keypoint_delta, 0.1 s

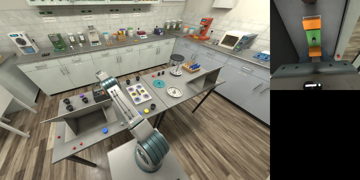R -267 704 705, 23 97 11, -44 0 90, 41. Base. Camera 1622, 0 71 71, 100 0 0

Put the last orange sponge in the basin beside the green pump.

R500508500496500507503500493 B500500500
